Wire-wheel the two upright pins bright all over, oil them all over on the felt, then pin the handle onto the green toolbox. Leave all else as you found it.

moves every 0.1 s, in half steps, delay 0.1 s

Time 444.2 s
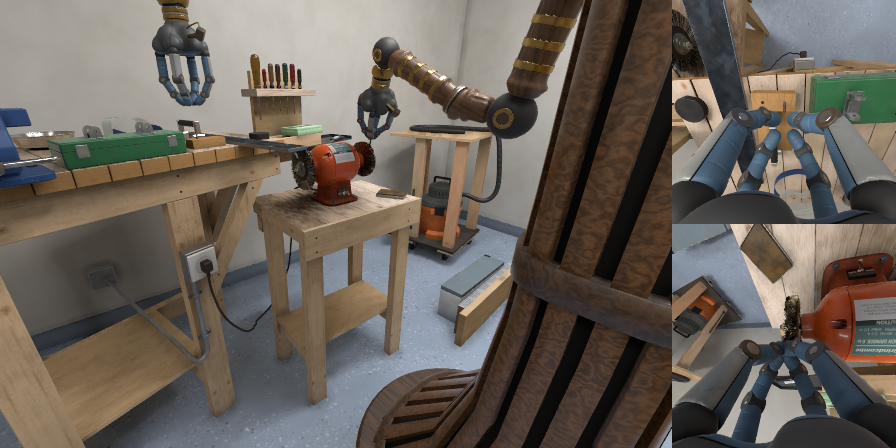C522 R535531548493589544403483520000t500492678i508501679m500510678r490499677e608509448 L401498484500600501506501400020t500520679i520500678m500480679r480500679e422429380

R503498500508418460500t496528479
R504498498505418460500t496528479
R503498500505418460500t496528479
R503500500508418460500t496528479
R503498500508416460500t496528479
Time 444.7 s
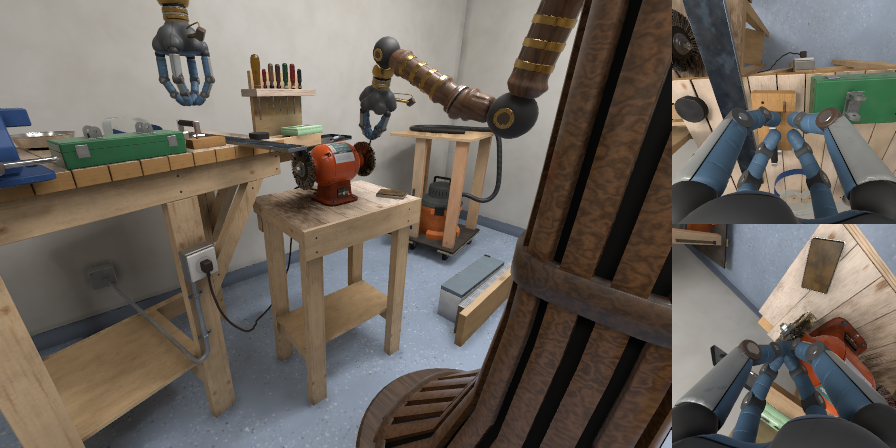C522 R535530548493589544420521444000t500492678i508501679m500510678r490499677e609509449 L401498484500600501506501400020t500520679i520500678m500480679r480500679e422429380

R503498500507416458500t496528479e507496519
R502498501507414458500t496528479
R502498501507414458500t496528479
R500498500507414458500t496527479
R500498500505418460500t496527479
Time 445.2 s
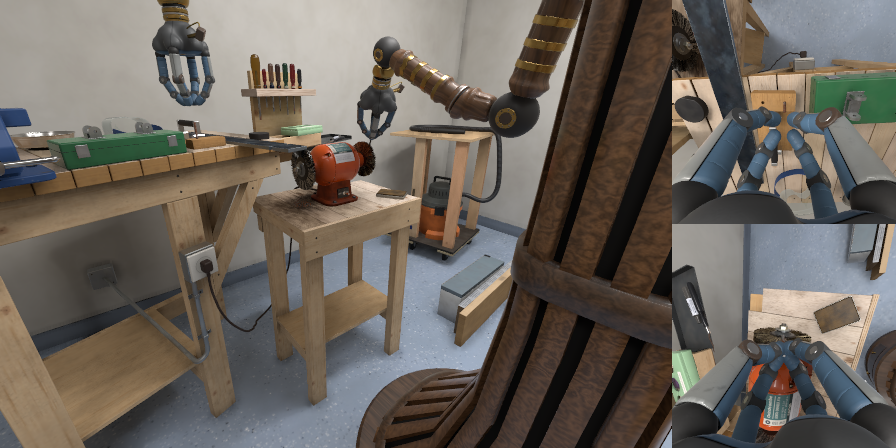C522 R535530548493589544499544410000t500492678i508501679m500510678r490499677e611508451 L401498484500600501506501400020t500520679i520500678m500480679r480500679e422429380

R501498498504448474500t496527480
R501498498502482491500t496527480
R501498498500496500500t496527480
Rt496527480
Rt496524483i472502480m494456460r537507470
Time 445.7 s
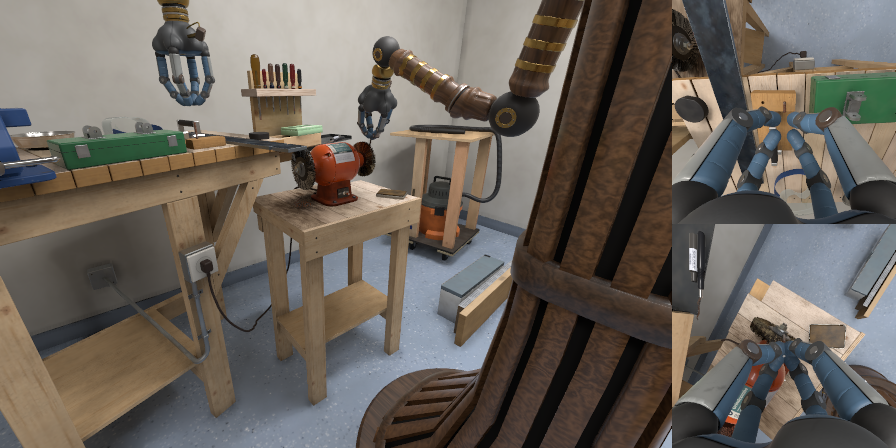C522 R535530548493590544535543417000t500492678i508501679m500510678r490500677e611508453 L401498484500600501506501400020t500520679i520500678m500480679r480500679e422429380

Rt496527480i468502476m494453455r540506465
Rt496527480r542506463
Rt496527480
Rt496527480r541506465
Rt496527480r540506465
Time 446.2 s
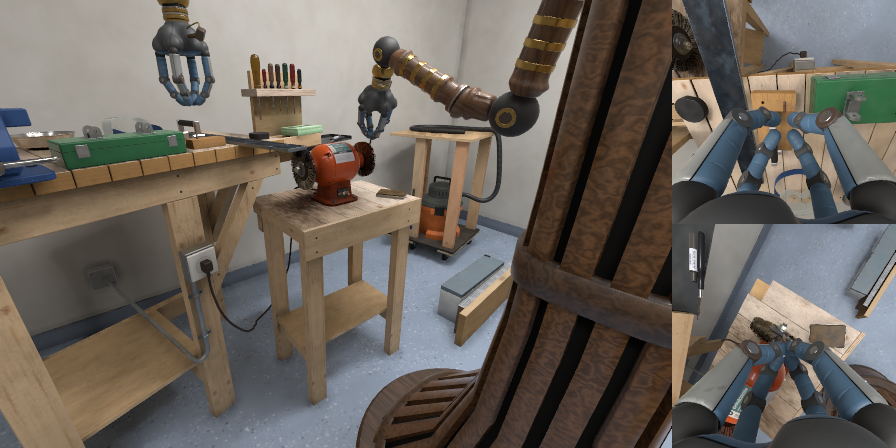C522 R535530548493590544534543417000t500492678i508501679m500510678r490500677e611508453 L401498484500600501506501400020t500520679i520500678m500480679r480500679e422429380

Rt496527480
Rt496527480r541506465
Rt496527480r541506464
Rt496527480
Rt496527480r541506465
